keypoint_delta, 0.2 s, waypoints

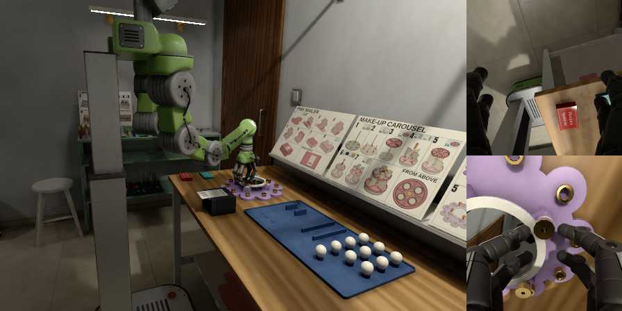R 74 468 1338, 0 100 0, -75 0 -66, 30, tips 18 -23 147, 18 23 147, -18 23 147, -18 -23 146. L -338 389 1698, 0 100 0, 99 0 11, 126, tips 18 74 147, 18 -74 147, -18 -74 147, -18 74 147. Base. Camera 539, 1 25 97, 100 -4 0

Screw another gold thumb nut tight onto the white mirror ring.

R496500493475500510522499489t500500500i500501500m500499500r500500500 L500500500500500500500500500
